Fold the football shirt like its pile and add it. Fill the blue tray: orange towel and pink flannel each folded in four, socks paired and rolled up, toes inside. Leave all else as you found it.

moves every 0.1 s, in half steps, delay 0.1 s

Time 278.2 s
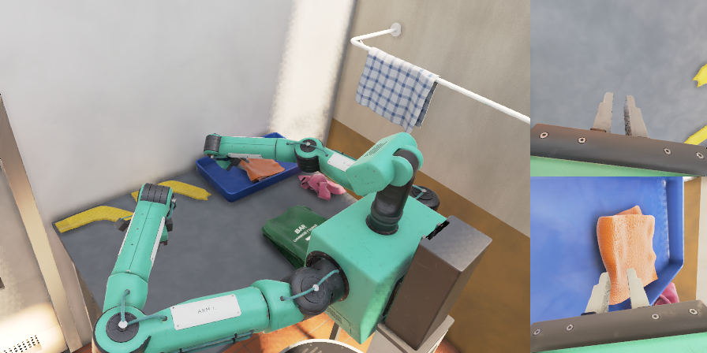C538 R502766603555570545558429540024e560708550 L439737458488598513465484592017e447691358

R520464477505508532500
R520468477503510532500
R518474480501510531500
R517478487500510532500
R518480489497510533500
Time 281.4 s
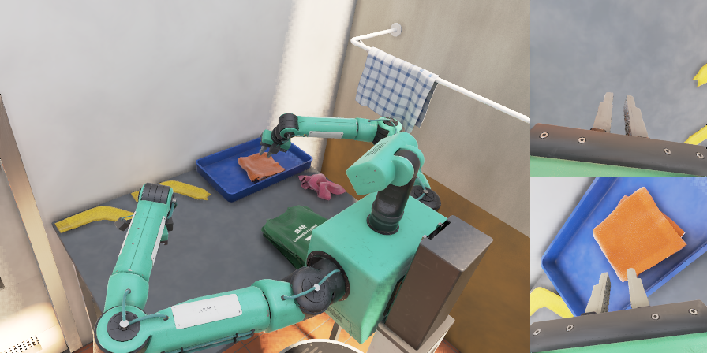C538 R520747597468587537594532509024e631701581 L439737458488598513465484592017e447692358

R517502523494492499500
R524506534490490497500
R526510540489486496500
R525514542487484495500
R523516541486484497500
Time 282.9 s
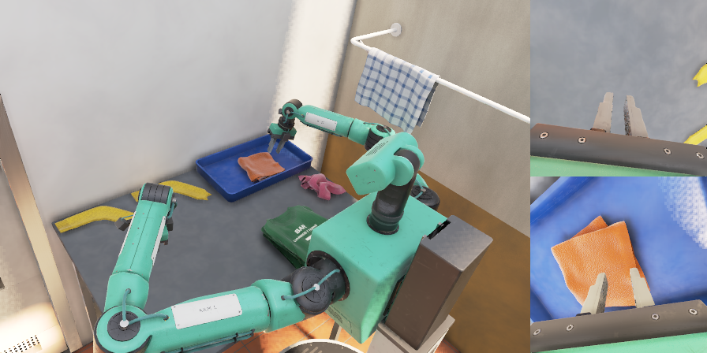C538 R531765626475597494589526538032e625710580 L439737458488598513465484592017e447692358

R502526517496490495500
R502516513496492495500
R501506505
hold
hold
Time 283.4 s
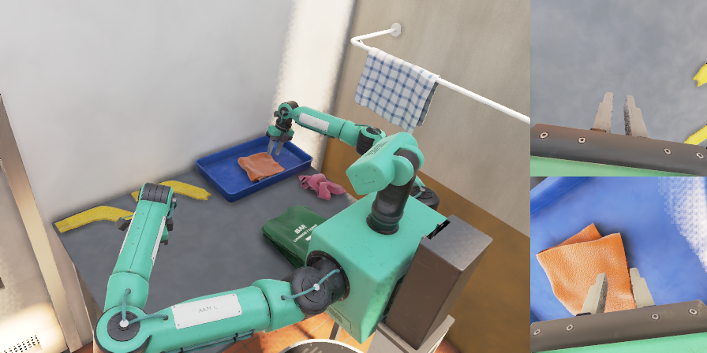C538 R531769629478597489587524542032e619712580 L439737458488598513465484592017e447692358

R503498499
hold
hold
hold
hold
R503502499499500502497
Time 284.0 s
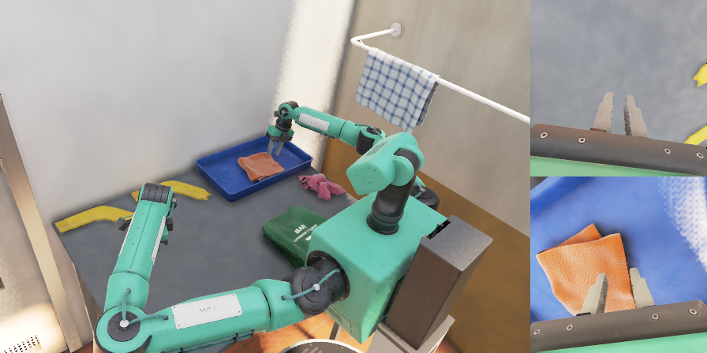C538 R531769629478597490587524542032e619712580 L439737458488598513465484592017e447692358

R502506501499500502497
R503508502
R503510502
R504512505
R502514504
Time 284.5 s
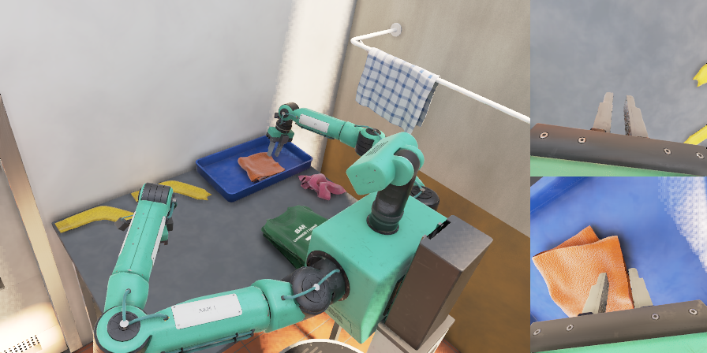C538 R532772630478597489587525542029e618714579 L439737458488598513465484592017e447692358

R502512504
R503510502
R502508501
R502506501
hold
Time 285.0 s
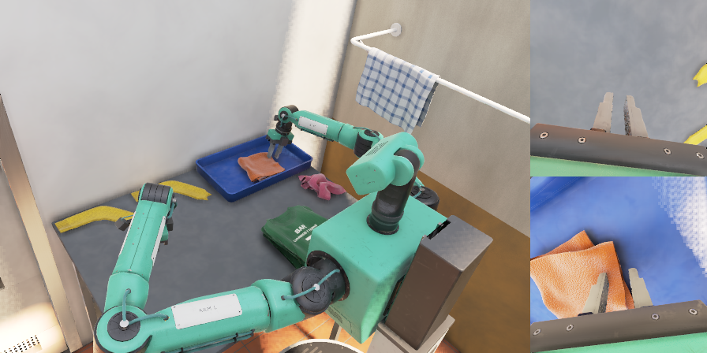C538 R532775631478597489587525542029e618715579 L439737458488598513465484592017e447692358

hold
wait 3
R503500499
R503502499
R501504498500498500500
R501506498
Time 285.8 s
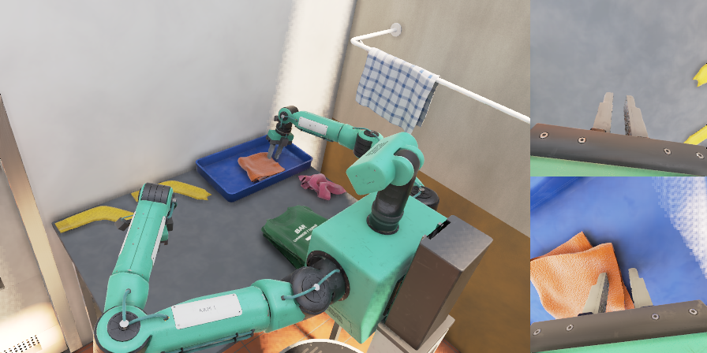C538 R532776631478597489587525543029e617715579 L439737458488598513465484592017e447692358

R501508498
R503508499
R504506498
R504506498
R501508498501500498500
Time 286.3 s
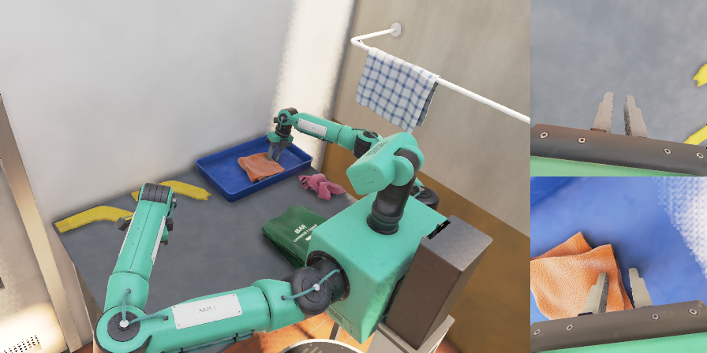C538 R532778631478597489587525543029e617716579 L439737458488598513465484592017e447692358

R503498499500500500500
R503496499
hold
hold
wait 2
R498500496501500498489
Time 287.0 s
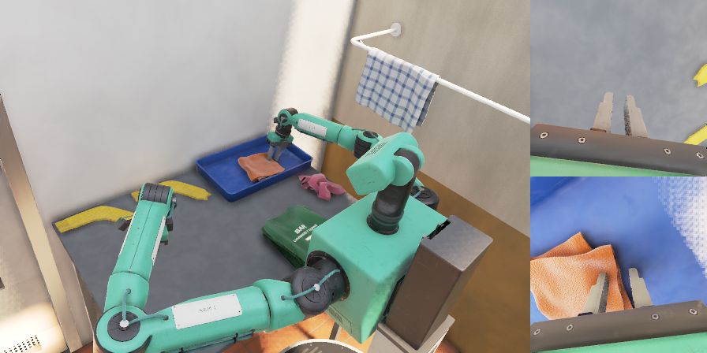C538 R532778631478597489587525543029e617716579 L439737458488598513465484592017e447692358

R496500495
hold
hold
hold
R501500498500500500491
R501500498500500500491
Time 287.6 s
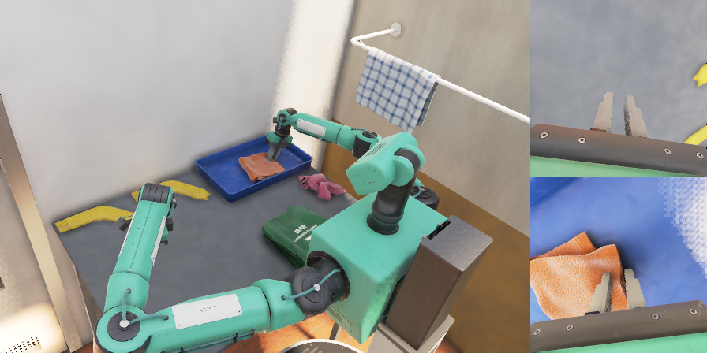C538 R531778631478597489587524543010e616716579 L439737458488598513465484592017e447692358

R503502499500500500495
hold
hold
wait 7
R501498498
R501492498
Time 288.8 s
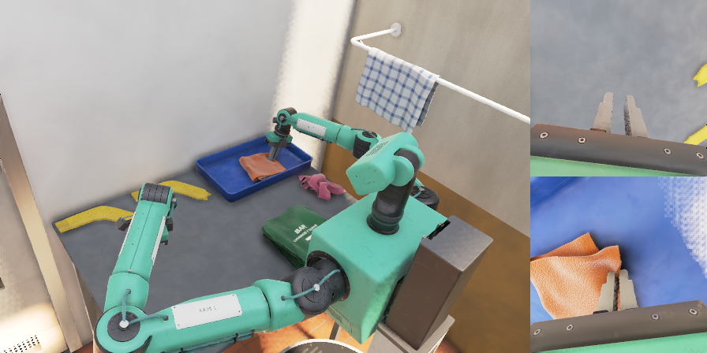C538 R531778631478597489587524543005e616716579 L439737458488598513465484592017e447692358

R499484497
R496478495
R496474495
R496474495
R498480496
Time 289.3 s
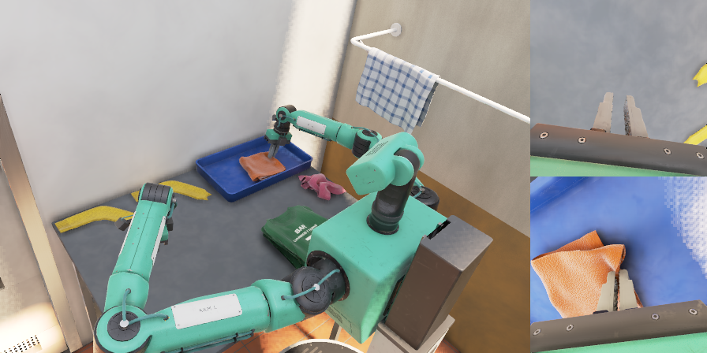C538 R530773630479597489587524543005e616714579 L439737458488598513465484592017e447692358

R499486497
hold
hold
hold
R501498498
R499494497
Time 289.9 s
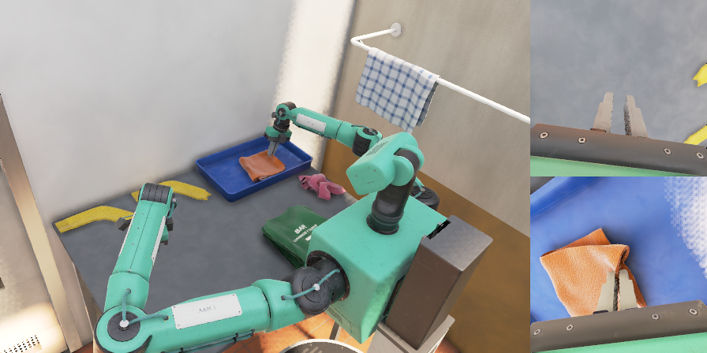C538 R529771630479597489587524543004e615713579 L439737458488598513465484592017e447692358

R497486494502498501500
R493478492502496501500
R489470491501496498500
R485468489501494498500
R485468487503494499500
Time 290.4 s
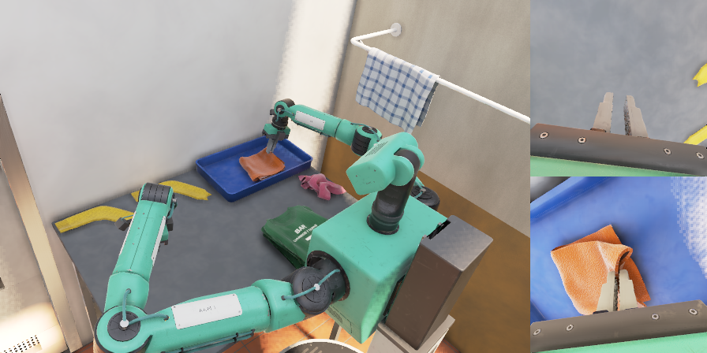C538 R527766628479597490586523546004e614711579 L439737458488598513465484592017e447692358

R486470488503494499500
R486470488503494499500
R485472487503494499500
R484474484504496498500
R482476483505496496500
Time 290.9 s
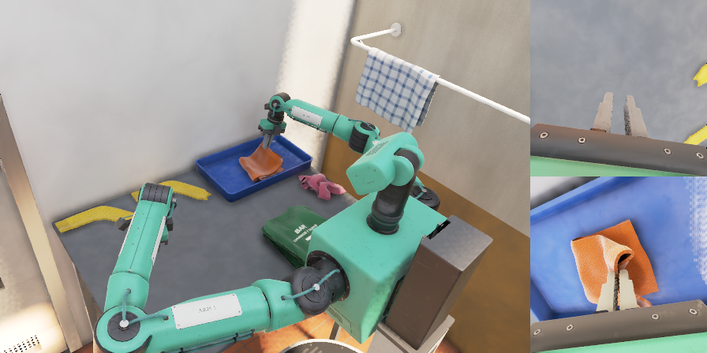C538 R522759625481598491584521551004e611707578 L439737458488598513465484592017e447692358

R482476483505496496500
R482478483503496495500
R480478482503496495500
R480478482506496494500
R481478480506496494500
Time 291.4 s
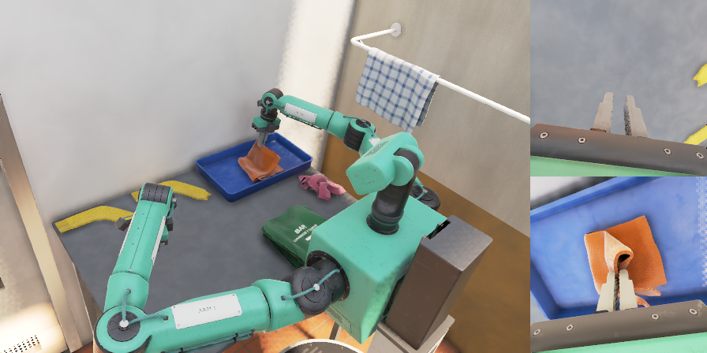C538 R516753621486599494583515554004e605703577 L439737458488598513465484592017e447692358

R481482480505496496500
R482486483505496496500
R486488485
R490490490502498497500
R495492493
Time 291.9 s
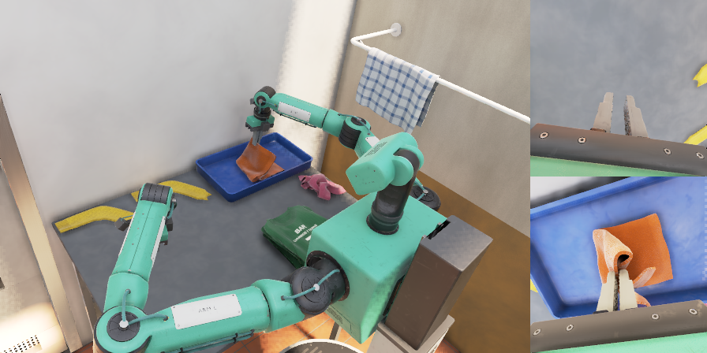C538 R511749616490600498582509557004e600700575 L439737458488598513465484592017e447692358

hold
hold
hold
hold
hold
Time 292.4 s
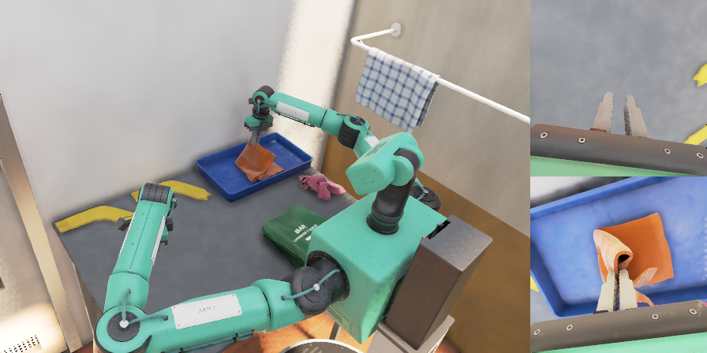C538 R510748616491600498582508557004e599699575 L439737458488598513465484592017e447692358

hold
hold
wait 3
R510500499499500502500
R518502497497502505500
R528506495493504508500
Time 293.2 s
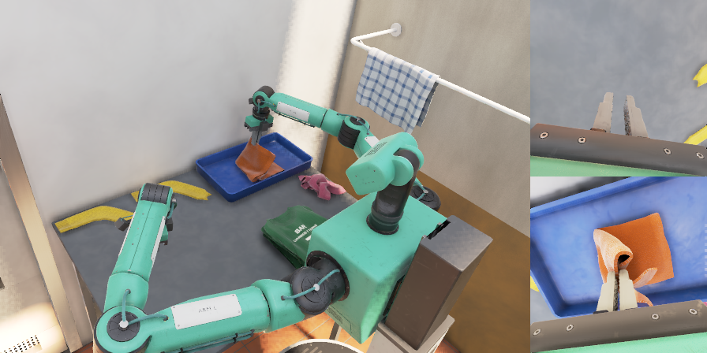C538 R511749616490599498582509557004e602700576 L439737458488598513465484592017e447692358

R533508498492506507500
R532510500491506508500
R529510498491506508500
R527512501491506508500
R525512505491506508500
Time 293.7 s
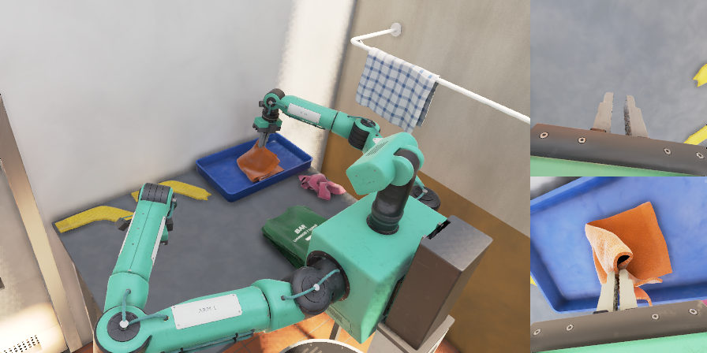C538 R519752615483598491584520551004e613704579 L439737458488598513465484592017e447692358

R521514507491504511500
R517514510491504511500
R515516513491502511500
R514518512493500512500
R514522512493500512500
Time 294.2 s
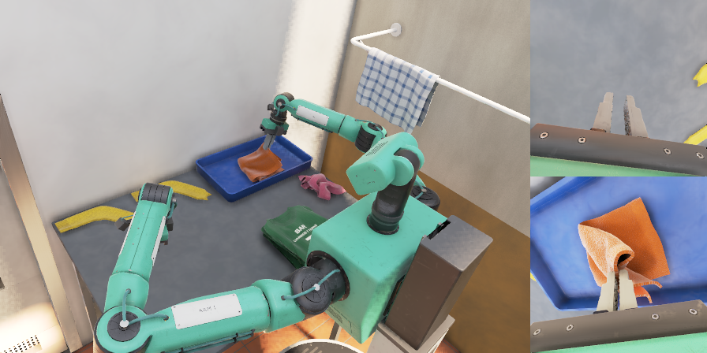C538 R523756618474595484583530546004e618708580 L439737458488598513465484592017e447692358

R514522512493500512500
R511522513493500512500
R511520513494500510500
R510522515498498512500
R506520517503498515500
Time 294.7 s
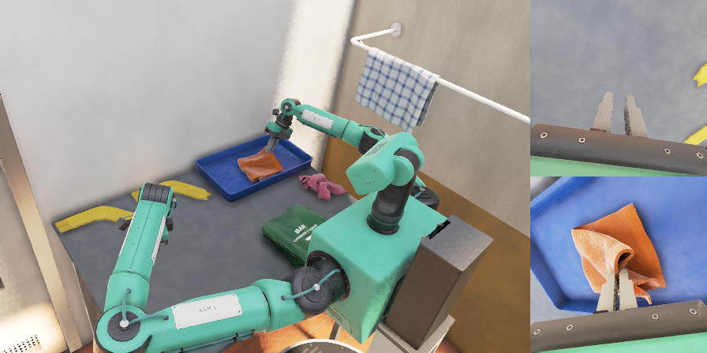C538 R526763622463590478579543544004e623715580 L439737458488598513465484592017e447692358

R503520518504496516500
R500520521505496515500
R495522520505496515500
R491520516507494516500
R490520513507494511500
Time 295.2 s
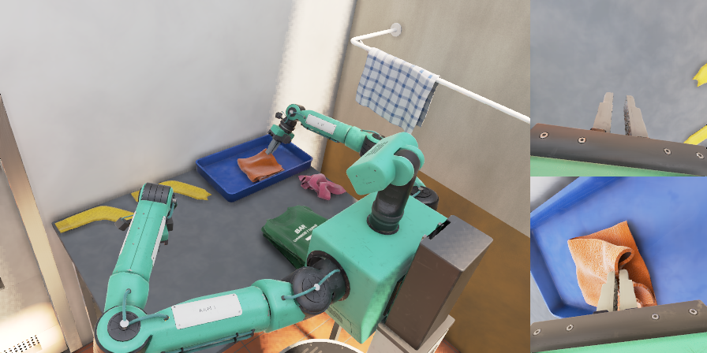C538 R526768628453586480572550548004e625719579 L439737458488598513465484592017e447692358

R491514511507494508500
R493512508506494506500
R497508505504494505500
R499504502
hold
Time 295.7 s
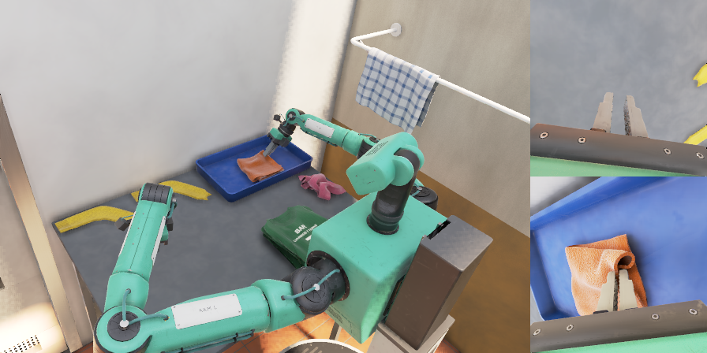C538 R524773631448583482565553555004e623723579 L439737458488598513465484592017e447692358

hold
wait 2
R499496497
R497498498
R495498497
R495498497
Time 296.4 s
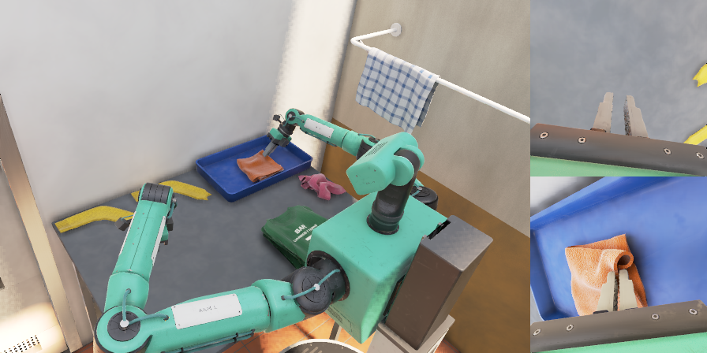C538 R523773631448583482564553555004e622723579 L439737458488598513465484592017e447692358

R494498499
R494500499
R497498498
R499498497
R501498498
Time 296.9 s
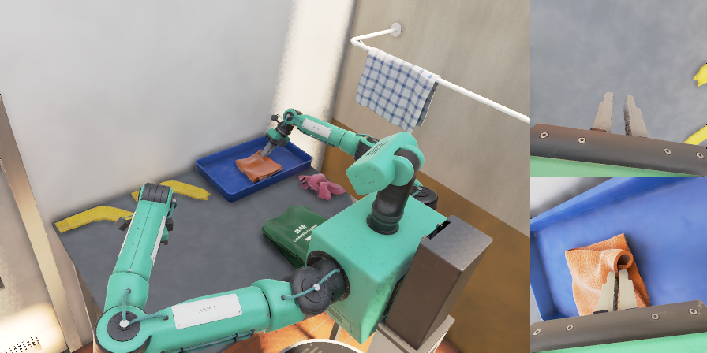C538 R521773630448583482564553555004e620723578 L439737458488598513465484592017e447692358

hold
hold
hold
R501498498500500500514
hold
hold
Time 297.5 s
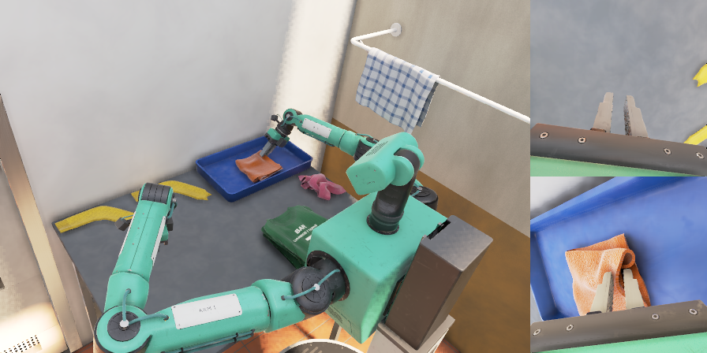C538 R521773630448583482565553555018e620723578 L439737458488598513465484592017e447692358

hold
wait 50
R513492505499504502500
R524484511500510500500
R533476512501514498500
R533468507499518497500
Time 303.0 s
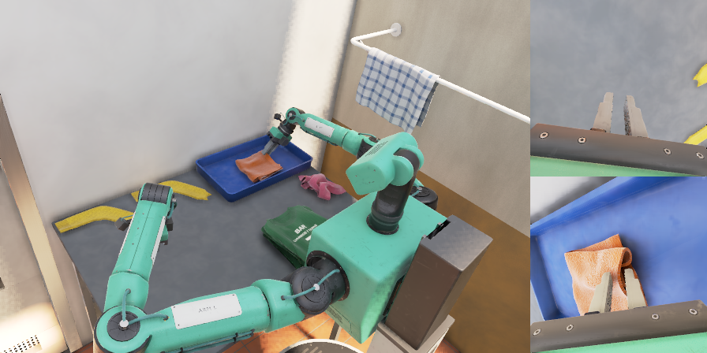C538 R524771632447583484567553552018e622722579 L439737458488598513465484592017e447692358

R534462501499520493500
R532458493499522490500
R531456486500522488500e537464503
R532456479500522488500
R531456478500522488500
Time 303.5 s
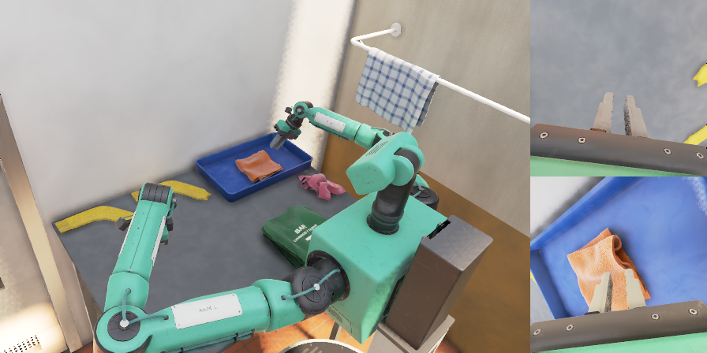C538 R533759630453588496582546535018e637713580 L439737458488598513465484592017e447691358

R528462475498522487500
R523468472500522488500
R519470467500522488500
R516472463500522488500
R510474458501522487500
